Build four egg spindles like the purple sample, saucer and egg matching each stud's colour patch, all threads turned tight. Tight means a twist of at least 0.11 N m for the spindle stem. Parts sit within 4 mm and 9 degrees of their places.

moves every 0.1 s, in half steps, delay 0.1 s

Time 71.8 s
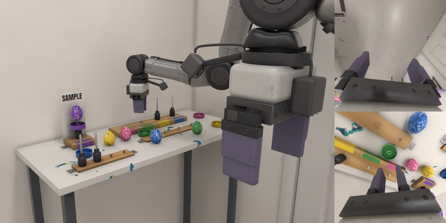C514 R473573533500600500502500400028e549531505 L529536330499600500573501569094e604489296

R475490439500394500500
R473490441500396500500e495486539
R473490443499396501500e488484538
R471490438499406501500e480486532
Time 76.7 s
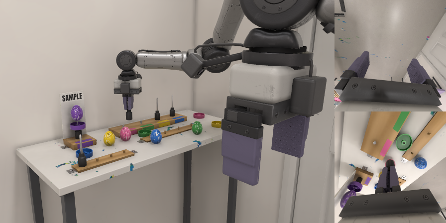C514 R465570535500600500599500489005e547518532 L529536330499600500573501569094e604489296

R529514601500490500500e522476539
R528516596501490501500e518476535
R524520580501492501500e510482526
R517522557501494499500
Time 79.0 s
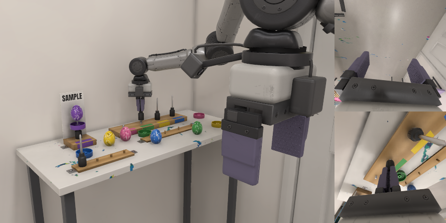C514 R473579559500600500600500498005e549513540 L529536330499600500573501569094e604489296

R500510500
R500512500
R500512500
R500510500
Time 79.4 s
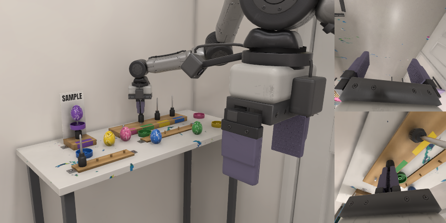C514 R473581559500600500600500498005e549513539 L529536330499600500573501569094e604489296

R500500500
hold
hold
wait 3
R500500500500550500500
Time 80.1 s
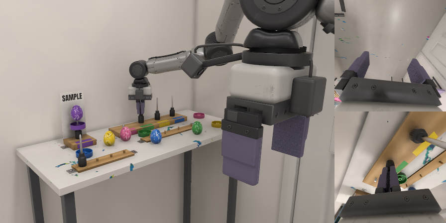C514 R473581559500600500600500498005e549513539 L529536330499600500573501569094e604489296

R500500500500598500500
R500500500500618500500
R500500500500618500500e489534446
R500500500500618500500
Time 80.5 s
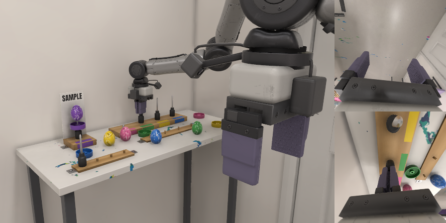C514 R473581559500600500576500435005e548518533 L529536330499600500573501569094e604489296

R501500499500620500500
R501500499500620500500
R501500499500618500500
R501500499500618500500
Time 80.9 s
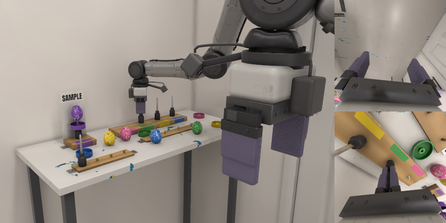C514 R473581559500600500486500401005e543525519 L529536330499600500573501569094e604489296

R501500499500620500500e465514440
R501500499500620500500
R501500499500620500500
R501500499500618500500
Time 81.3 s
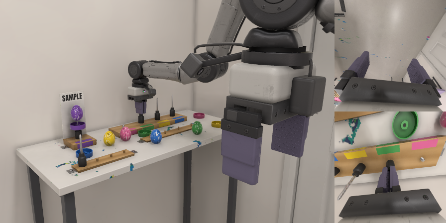C514 R473581559500600500414500449005e535527507 L529536330499600500573501569094e604488296

R500500497500618500500
R500500497500620500500
R500500497500620500500
R500500497500618500500
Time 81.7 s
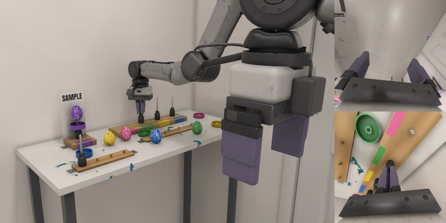C514 R473582559500600500406500534005e526526497 L529536330499600500573501569094e604488296

R500500497500610500510
R500500497500570500508
R500500497500526500500
hold
